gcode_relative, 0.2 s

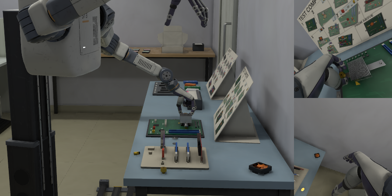R 451 17 1336, 0 0 -100, 100 0 0, 96, tips 15 -12 123, 21 106 124, 4 106 125, -13 107 122, -28 104 102. L 316 701 850, 0 0 -100, -90 -43 0, 24, tips 15 -27 124, 24 -66 125, 6 -66 125, -10 -41 62, -22 -40 56. Base. Camera 749 -1410 1431, -28 93 -23, 96 29 0

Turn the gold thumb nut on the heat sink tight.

T2 G91 G1 X7.5 Y9.9 Z0.5 A0.0 B0.0 C0.0 S23.3
T2 M100 (ring) 0.1 0.0 1.2
T2 M100 (little) -0.1 -1.0 1.0
